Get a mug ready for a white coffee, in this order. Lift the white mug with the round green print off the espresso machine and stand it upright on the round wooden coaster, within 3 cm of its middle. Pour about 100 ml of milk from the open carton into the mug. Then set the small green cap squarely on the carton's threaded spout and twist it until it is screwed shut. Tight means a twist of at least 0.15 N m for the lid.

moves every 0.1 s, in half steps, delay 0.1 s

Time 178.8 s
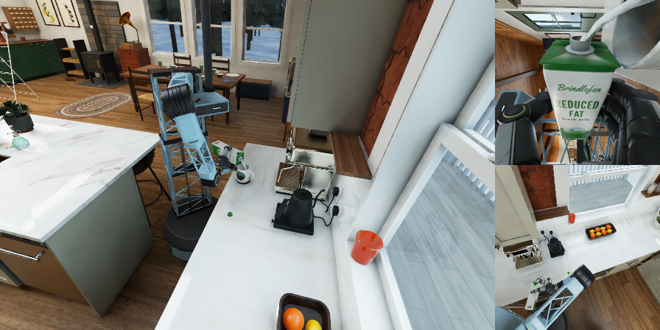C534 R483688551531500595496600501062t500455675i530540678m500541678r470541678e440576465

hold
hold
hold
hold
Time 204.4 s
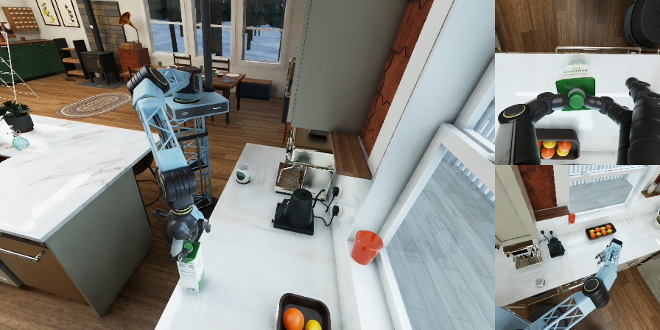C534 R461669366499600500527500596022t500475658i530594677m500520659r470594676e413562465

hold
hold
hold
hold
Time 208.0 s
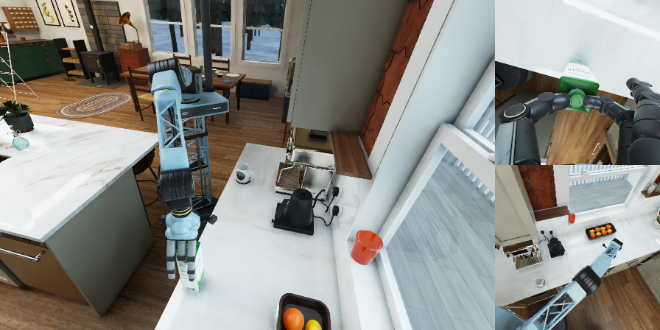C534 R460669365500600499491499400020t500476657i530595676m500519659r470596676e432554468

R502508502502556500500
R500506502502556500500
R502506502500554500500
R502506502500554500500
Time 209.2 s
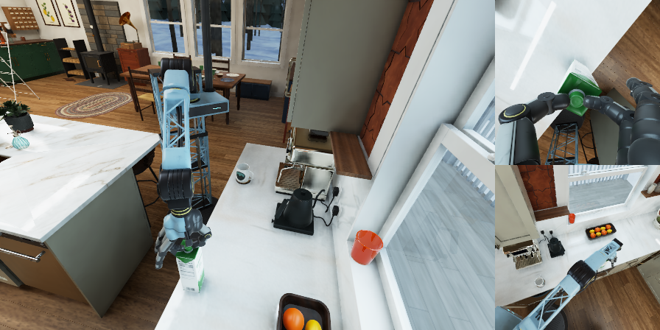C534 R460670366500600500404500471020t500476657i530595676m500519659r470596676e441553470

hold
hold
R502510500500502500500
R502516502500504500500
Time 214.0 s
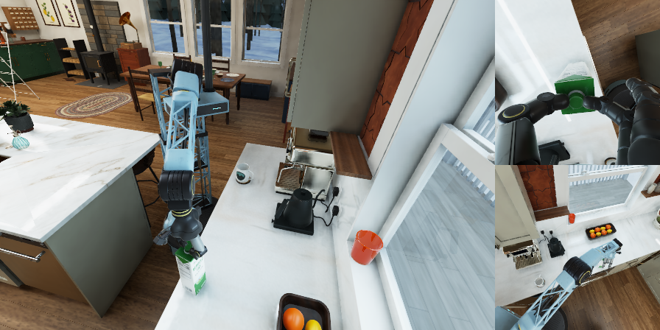C534 R460670365500600499421501562020t500475657i530595676m500519658r470596676e448555471

R500508502t500502499m500496499r500499500
R500506502t500499500m500499500r500501500
Rm500499500r500501500
R500504500t500499500m500500499
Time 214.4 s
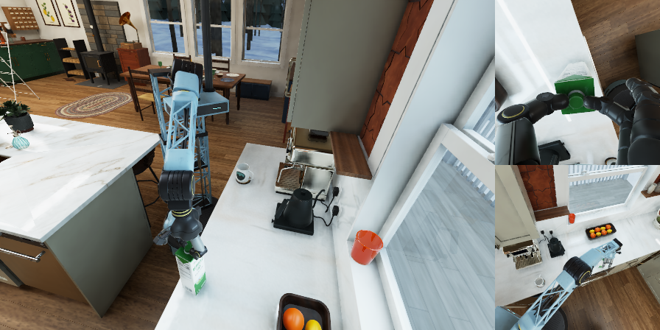C534 R460670365500600499422501562023t500474657i530595676m500520658r470596676e448555471

R500498500m500501500
R500486502t500496500i500502499m500504500r500502499
R502462502t500492502i500513494m500510501r500513493
R500444506498500500500t500489501i500520489m500513501r500517490
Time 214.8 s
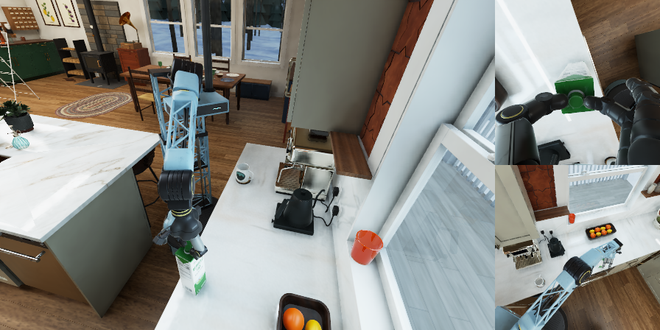C534 R460669365500600499422500562026t500472657i530595675m500521658r470596676e448554472

R497444522492500498500t500489506m500513505r500516490e517426532
R493454540488500498500t500489511i500515489m500512510r500515489e525404547
R491464554484500498500t500489515i500511491m500509513r500512491
R488474558482500498500t500489513i500509493m500506512r500509493
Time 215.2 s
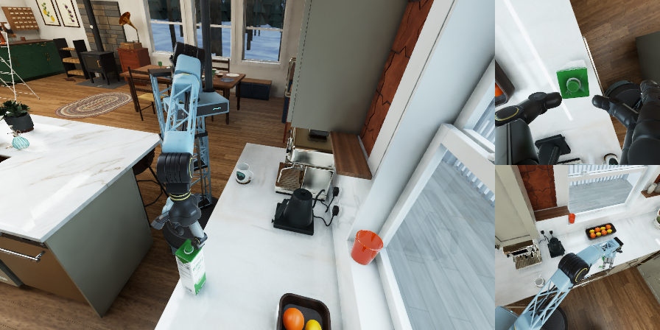C534 R459658370501600494422505562054t500460663i530615664m500537664r470615665e451539478

R484482560482500496500t500490508m500509509
R486480564480500495500t500495503m500508505r500502498
R486478574476500495500
R488476578476500495500
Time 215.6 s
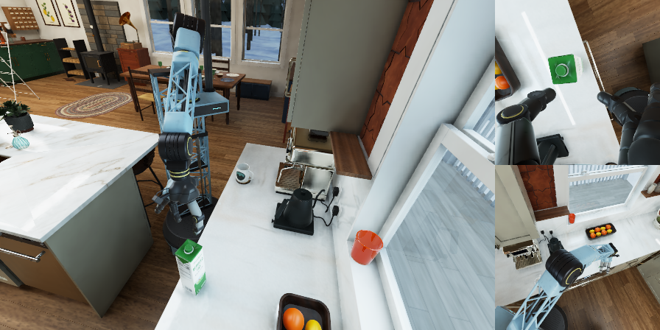C534 R456653384505597477422518560080t500447676i530624657m500549678r470624658e448512494

R486480570480500497500
R489486552484500498500t500501500
R493492528
hold
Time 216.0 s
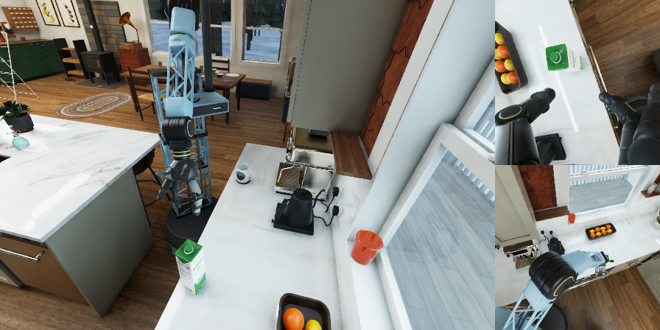C534 R454649397508592463423529556080t500447676i530624657m500550678r470625657e443500503

R502502500
hold
hold
hold
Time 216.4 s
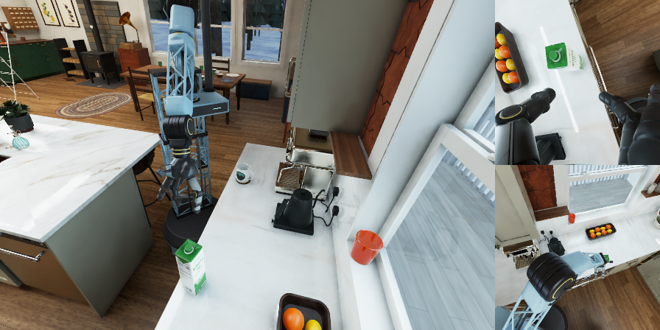C534 R454649398508593463423529556080t500447676i530624657m500550678r470625657e443500503

hold
R498502498
hold
hold
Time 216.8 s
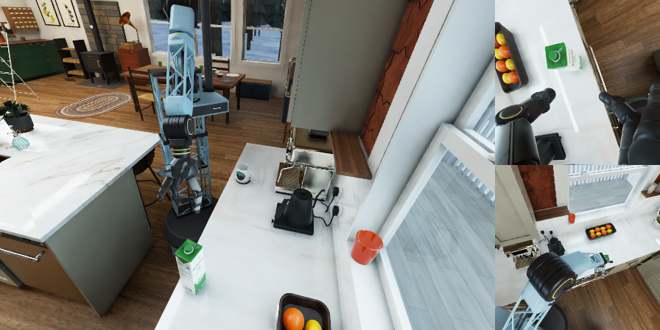C534 R454649398507593463423529556080t500447676i530624657m500550678r470625657e443501503

hold
hold
hold
hold
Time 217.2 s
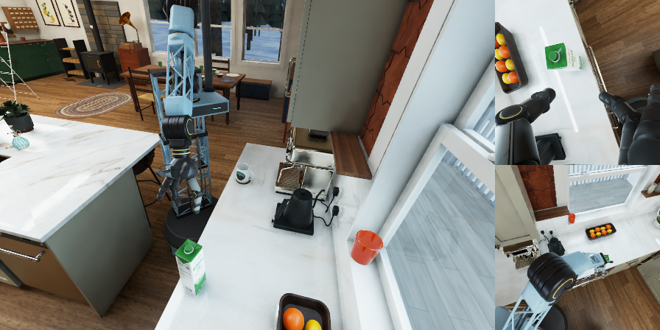C534 R454649397508593463423529556080t500447676i530624657m500550678r470625657e443501503

hold
hold
hold
hold
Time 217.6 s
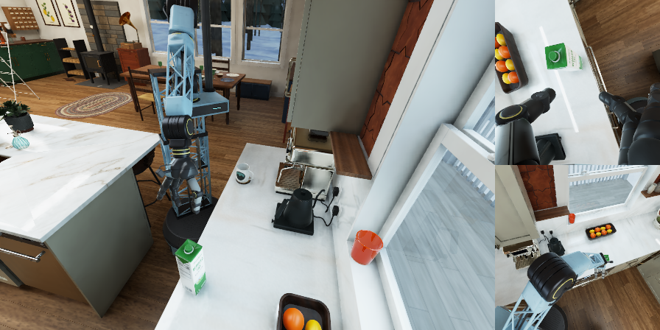C534 R454649397508593463423529556080t500447676i530624657m500550678r470625657e443501503

hold
hold
hold
hold
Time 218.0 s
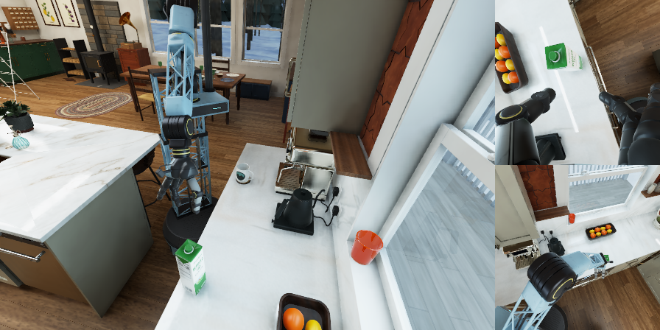C534 R454649397508593463423529556080t500447676i530624657m500550678r470625657e443501503

hold
hold
hold
hold
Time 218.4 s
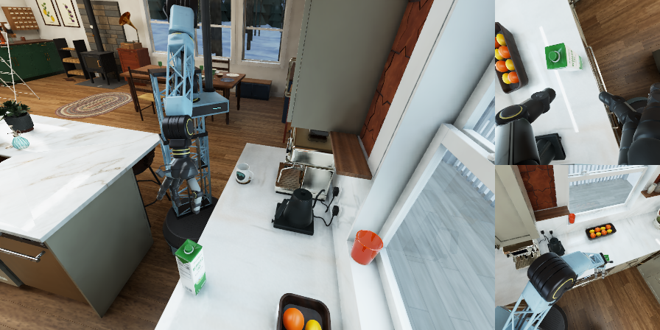C534 R454649397508593463423529556080t500447676i530624657m500550678r470625657e443501503

done
